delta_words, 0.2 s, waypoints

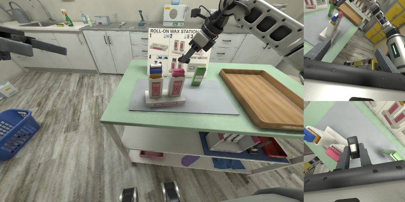R 153 195 457, -38 88 28, 59 0 81, 23. L -245 86 249, 94 33 9, 21 -34 -92, 110. Camera 408, 0 72 70, 100 0 0

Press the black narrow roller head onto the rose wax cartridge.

R left 10 up 5 near 14 ccw 9 close 10 L right 0
